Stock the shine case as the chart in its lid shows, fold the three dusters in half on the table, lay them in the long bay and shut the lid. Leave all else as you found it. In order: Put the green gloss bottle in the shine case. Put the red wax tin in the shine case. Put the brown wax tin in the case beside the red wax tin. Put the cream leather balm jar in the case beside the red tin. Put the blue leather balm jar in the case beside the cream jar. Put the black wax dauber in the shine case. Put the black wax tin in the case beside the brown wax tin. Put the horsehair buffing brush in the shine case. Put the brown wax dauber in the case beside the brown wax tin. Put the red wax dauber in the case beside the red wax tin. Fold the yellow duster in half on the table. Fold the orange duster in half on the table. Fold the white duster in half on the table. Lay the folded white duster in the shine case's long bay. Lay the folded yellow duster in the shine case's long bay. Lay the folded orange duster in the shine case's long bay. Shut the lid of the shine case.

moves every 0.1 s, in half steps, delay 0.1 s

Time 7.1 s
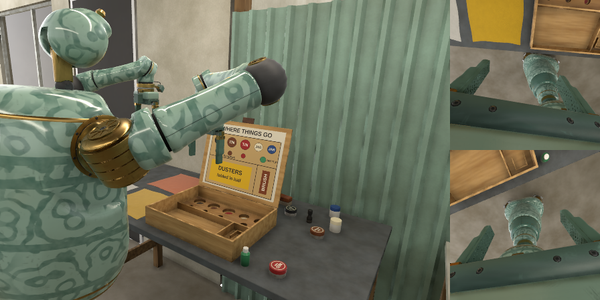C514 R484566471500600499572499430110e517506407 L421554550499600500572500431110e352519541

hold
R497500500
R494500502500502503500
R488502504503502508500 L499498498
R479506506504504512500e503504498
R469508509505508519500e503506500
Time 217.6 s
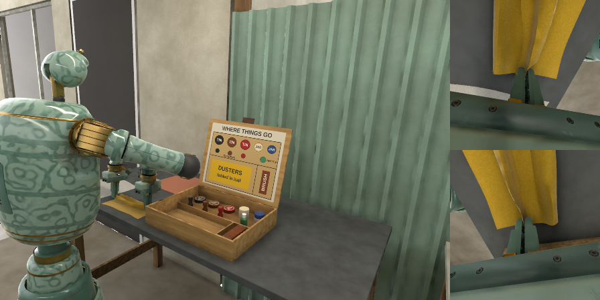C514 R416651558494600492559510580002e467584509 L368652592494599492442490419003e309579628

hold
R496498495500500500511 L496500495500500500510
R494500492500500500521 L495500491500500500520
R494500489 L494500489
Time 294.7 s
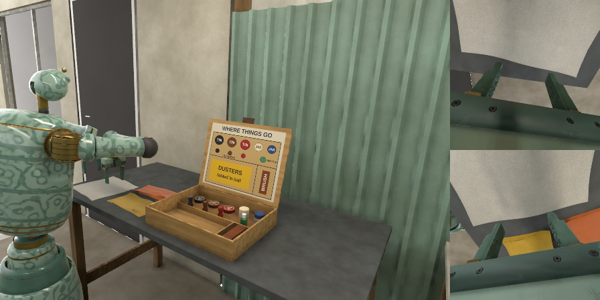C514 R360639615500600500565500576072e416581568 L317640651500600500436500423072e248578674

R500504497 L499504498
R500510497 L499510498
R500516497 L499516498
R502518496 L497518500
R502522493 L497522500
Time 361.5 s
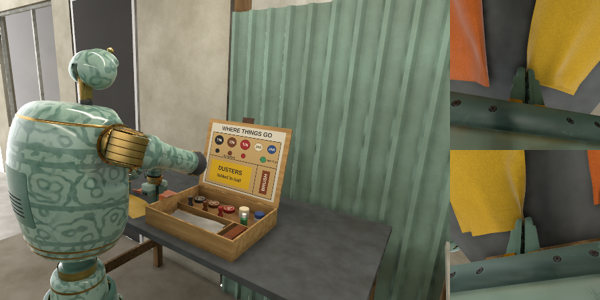C514 R422653566498600498561503579003e473582517 L379654604498600498439497421003e312572606

R496472495 L497472492
R496468495 L497468492501500502500
R496464495502502499500 L495464491
R496460495 L493460491
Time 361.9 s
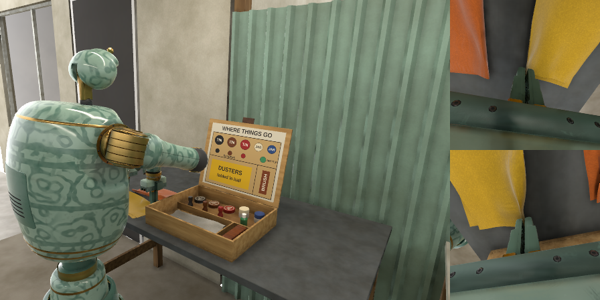C514 R421647565498600498561503579003e474577517 L379648602498600498439497421003e310569606

R497460492 L491460489500498500500
R494460492 L491460489
R494462492500498500500 L492462486
R494462492 L491462485500500500500
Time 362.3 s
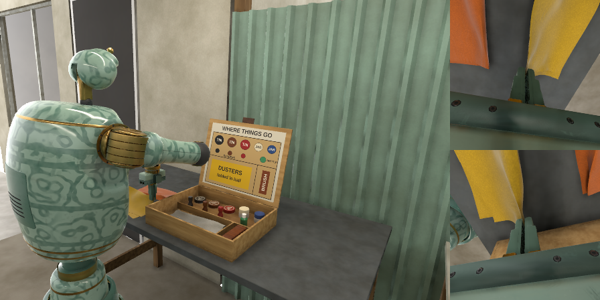C514 R420639564499600498562502579003e476571518 L377639600498600498440498420003e307565605

R494460492502498499500 L491464485500498500500
R493460491 L489462486
R493462491499498498500 L488462484500498500500
R493462491499498498500 L489464483502498499500
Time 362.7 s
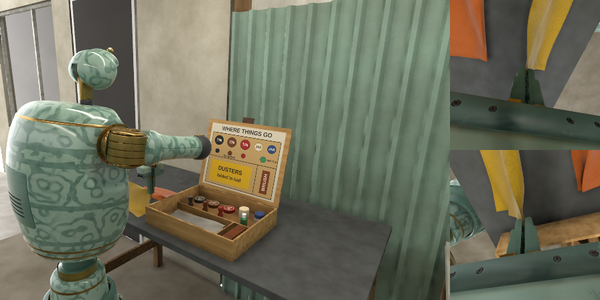C514 R419632562499600499561501579003e477567519 L375632598499600499441498420003e305563604

R493464491500498500500 L489468486
R494468492500498500500 L490468487500498500500
R495472494502498499500 L491472489
R495476494 L494478489
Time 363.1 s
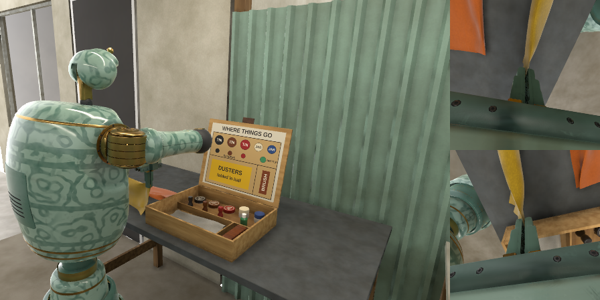C514 R418624560500600499560501580003e477561519 L373625595499600499442499419003e301560603

R496480495 L495482491
R498486497 L495486494
R499492498 L498492497
hold
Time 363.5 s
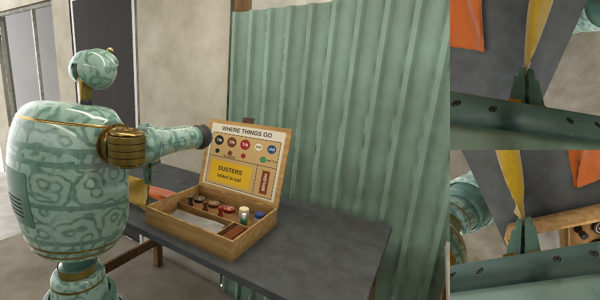C514 R417620560501600500559500581003e477557519 L372621593499600499442499419003e300559602

hold
hold
hold
hold
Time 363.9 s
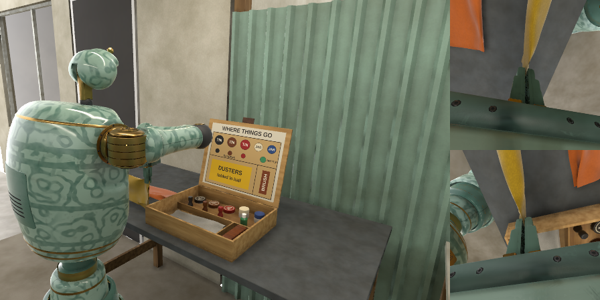C514 R417620560501600499559500581003e477557519 L372621593499600499442499419003e300559602

hold
hold
hold
hold
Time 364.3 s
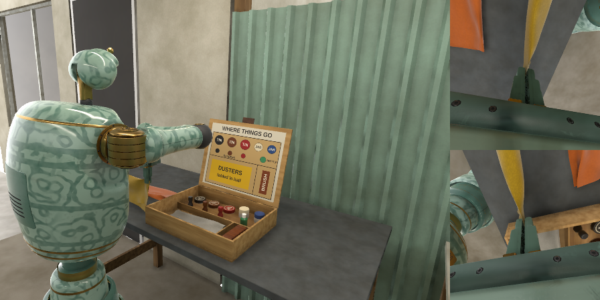C514 R417620560501600499559500581003e477557519 L372621593499600499442499419003e300559602

hold
hold
hold
hold
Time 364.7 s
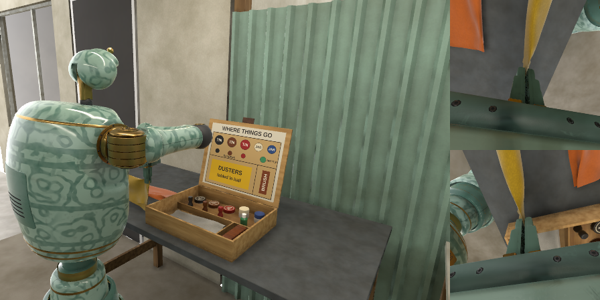C514 R417620560501600499559500581003e477557519 L372621593499600499442499419003e300559602

R502490496 L500490497
R505480494500498500500 L504480495
R507470492 L508470491502498499500
R510462490 L510462490
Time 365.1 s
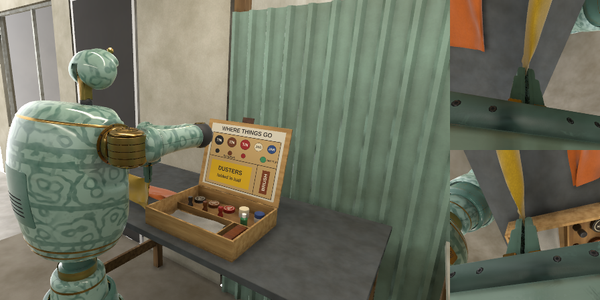C514 R418617559501600500559500581003e478554519 L372618592499600499442499418003e301558603

R513454490501500502500 L511454489
R516450485e518472484 L516450485
R524452479 L524452479
R532458473 L531460471
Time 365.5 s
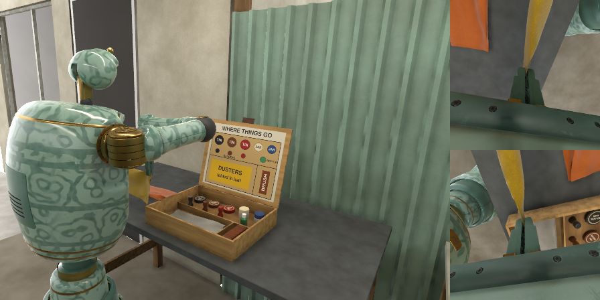C514 R421607556500600500558500581003e482548515 L375608590500600500443500418003e305555605

R543470467 L540470464
R551480461 L549480459
R553486457 L554486456500502500500e580478524
R554488456 L554488456
